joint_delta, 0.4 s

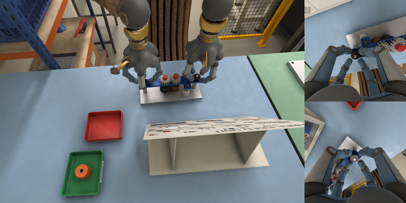R joints 73 34 -101 98 33 -90 -136, 561 -268 99, 0 0 -100, -98 21 0, 35, tips 0 -28 178, 27 0 178, 0 27 179, -27 0 178. L joints -11 18 -25 81 7 -97 147, 588 -48 101, 0 1 -100, 35 -94 0, 35, tips 0 28 179, 28 0 179, 1 -27 178, -26 0 178. Torso joints 662. Base. Camera 991 -313 630, -52 9 -85, 22 97 -3

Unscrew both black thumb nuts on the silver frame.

R496499503499500500503504t500498500i502500500m500501500r498500501 L500501500499500500499504t500501501i501500500m500497501r497500501 B500500500
